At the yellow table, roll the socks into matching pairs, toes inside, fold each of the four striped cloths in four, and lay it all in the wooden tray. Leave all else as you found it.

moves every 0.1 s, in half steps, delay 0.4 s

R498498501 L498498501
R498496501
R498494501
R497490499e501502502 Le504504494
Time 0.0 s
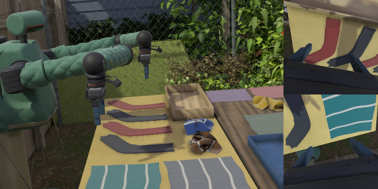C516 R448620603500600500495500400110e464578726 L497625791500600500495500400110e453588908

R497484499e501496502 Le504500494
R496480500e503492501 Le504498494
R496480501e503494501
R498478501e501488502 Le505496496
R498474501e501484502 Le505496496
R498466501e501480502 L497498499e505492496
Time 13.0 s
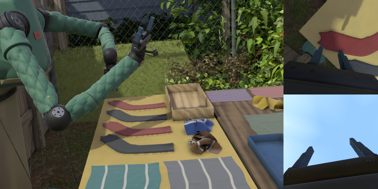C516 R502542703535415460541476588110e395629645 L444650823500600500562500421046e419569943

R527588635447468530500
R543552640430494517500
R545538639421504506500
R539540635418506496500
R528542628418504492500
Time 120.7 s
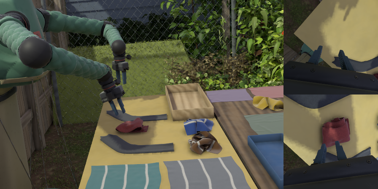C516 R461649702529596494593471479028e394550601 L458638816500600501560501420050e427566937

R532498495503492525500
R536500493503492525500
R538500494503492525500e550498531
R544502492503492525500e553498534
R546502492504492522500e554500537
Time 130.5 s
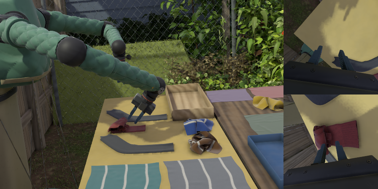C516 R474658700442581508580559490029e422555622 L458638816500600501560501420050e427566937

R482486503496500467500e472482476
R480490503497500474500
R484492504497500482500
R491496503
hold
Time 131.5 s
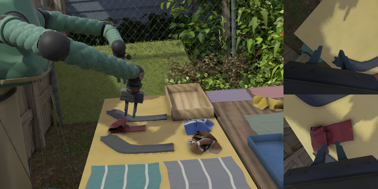C516 R471653700480598503597521488029e409546610 L458638816500600501560501420050e427566937

R496496501
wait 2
R500502506500500504491
R502510512501498508500
R504518516501494515500
R503524518503494518500
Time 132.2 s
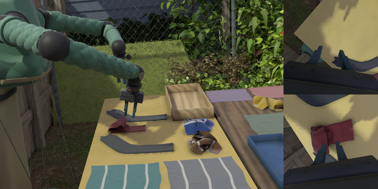C516 R471653700479598503597521488029e409546609 L458638816500600501560501420050e427566937

R502526516503494518500
R500526513503494518500
R496524508501494515500
R493526505500496511500e530520529
R486526503e520514520
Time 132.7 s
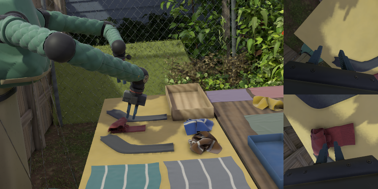C516 R472656703472596503595528491020e414549614 L458638816500600501560501420050e427566937

R484522504501500502500
R482518503
R485512501
R492506501
hold
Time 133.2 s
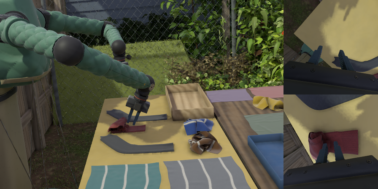C516 R471664705459591503591541495020e420553619 L458638816500600501560501420050e427566937

R498498501
hold
hold
hold
hold
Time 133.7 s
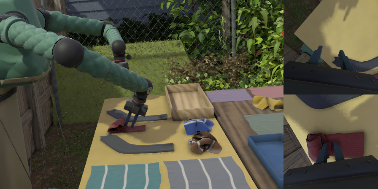C516 R468668705459591503591542495020e420555619 L458638816500600501560501420050e427566937

R498500501499500492500
R496502501497500482500
R494502500497500475500
R494500500498500477500
R496500500499500485500
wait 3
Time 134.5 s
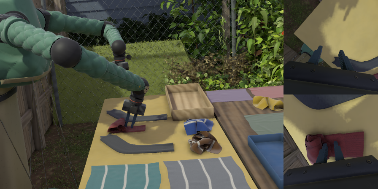C516 R468668705469595502595532495020e417554617 L458638816500600501560501420050e427566937

hold
hold
hold
R497500499
hold
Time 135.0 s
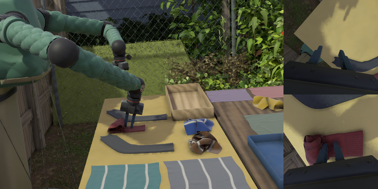C516 R468669705475597502597526495020e415554616 L458638816500600501560501420050e427566937

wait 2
R498498501500500500481
R498500501
hold
R496500500
hold
R498498501
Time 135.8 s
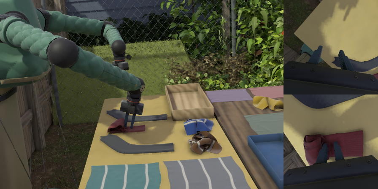C516 R468669705475597502597526495020e415554615 L458638816500600501560501420050e427566937

hold
R498498501
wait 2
R498496501
R500492500
R504486499501500502500
R508482499501500504500
R512478498500500506500
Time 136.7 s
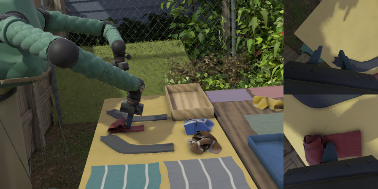C516 R468669705474597502597526495000e415554615 L458638816500600501560501420050e427566937

R514478497500500506500
R516478498500500506500e521492516
R516480498500500506500
R519480499501500508500
R518484497501500508500
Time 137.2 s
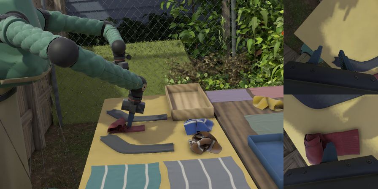C516 R470666705472596502596528495000e416553616 L458638816500600501560501420050e427566937

R520484497500500506500
R516486498500500504500
R512492498499500503500
R504496500
hold
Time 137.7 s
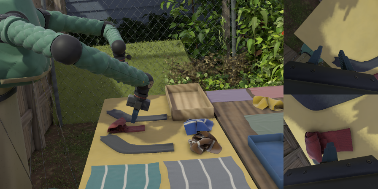C516 R474662704466594503594534495000e419552618 L458638816500600501560501420050e427566937

hold
hold
R496496500501494497540
R496496500502486495540
R496496501503478490540
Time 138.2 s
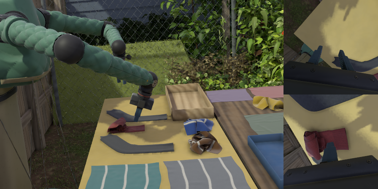C516 R478661704463593502593537495000e420551620 L458638816500600501560501420050e427566937

R494496502504472488540
R494494502506468487519e503494501
R494494502506468487500
R494494502505470485500
R494496500505472485500
R494496500503470486500
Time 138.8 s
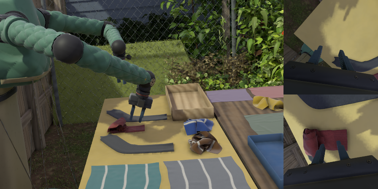C516 R477660704469595500595531509043e419551618 L458638816500600501560501420050e427566937

R492498503504470488500
R492498503506470487500
R492498501506470487500
R492496501503470486500e493496494
R490496502503470486500e493494494
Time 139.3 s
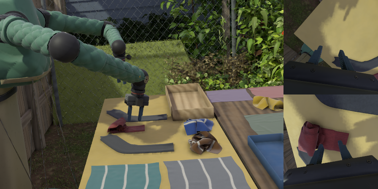C516 R476660704481598497591519537044e416549616 L458638816500600501560501420050e427566937

R492496501506470487500e491498493
R492498501506470487500
R492498501503470490500
R491498503500468496500
R488500502501466497500
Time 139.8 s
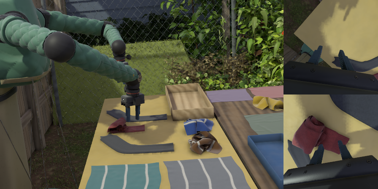C516 R474660704494600498579506561044e413548613 L458638816500600501560501420050e427566937

R488502502500466500500
R487502500500468500500
R488502502500468500500e512498508
R486504503500468500500e512498508
R486506503499466498500e512498508
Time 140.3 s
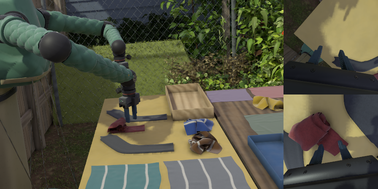C516 R472660704501600500558499581044e409548610 L458638816500600501560501420050e427566937

R488508502499466498500
R490508502500468500500
R492510501500468500500
R494512500500470500500
R494518502500482500500
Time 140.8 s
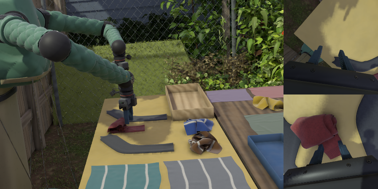C516 R469662705501600500531499595044e410546610 L458638816500600501560501420050e427566937

R496522501500494500500
R496520501
R496514501
R498508501
hold
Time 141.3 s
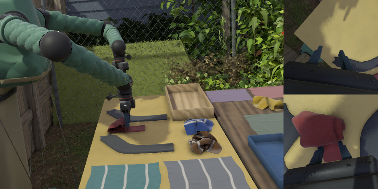C516 R468666705501600501506499600044e410547611 L458638816500600501560501420050e427566937

R498500501
hold
hold
R497498499
R497496497
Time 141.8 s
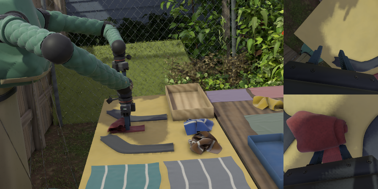C516 R468669705500600500505500600044e411549612 L458638816500600501560501420050e427566937

hold
hold
hold
R498498501500500500490
R498498501500500500490
R498498501500500500490
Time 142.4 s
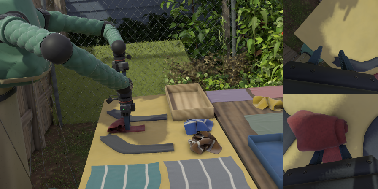C516 R468669704500600501505499600044e411549611 L458638816500600501560501420050e427566937

R498496501500500500490
R498496501500500500490
R498496501500500500490
R498498501500500500490
R498498501500500500490
R498498501500500500493
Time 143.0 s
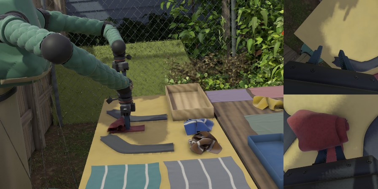C516 R468669704500600501505499600024e411549611 L458638816500600501560501420050e427566937

R498496501499500498493
R498496501499500498495
hold
hold
hold
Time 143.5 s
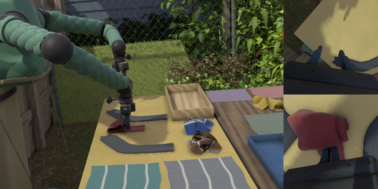C516 R468669704500600501505499600004e411549611 L458638816500600501560501420050e427566937

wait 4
R499498503
hold
hold
hold
R500492500
R504486500
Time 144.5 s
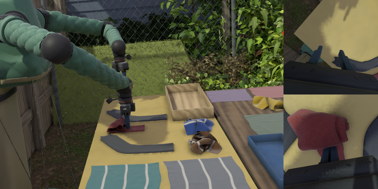C516 R468669704501600500505500600003e411549611 L458638816500600501560501420050e427566937

R508480499
R513478500
R515480499e514492510
R516480498e518490513
R516480498
R516482498
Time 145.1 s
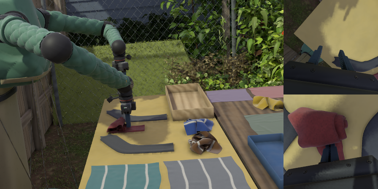C516 R469668704501600500505499600003e411548611 L458638816500600501560501420050e427566937

R518484497
R520484497
R516488498
R512492498
R504494500
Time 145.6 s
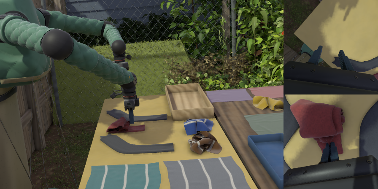C516 R474663704501600500505500600003e412545612 L458638816500600501560501420050e427566937

hold
R498496501
hold
hold
hold
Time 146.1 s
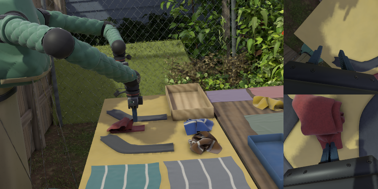C516 R478661703501600500505500600003e413544612 L458638816500600501560501420050e427566937

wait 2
R503492501
R507486502
R511482502
R513482501
R516486503
R518490502
R520496501
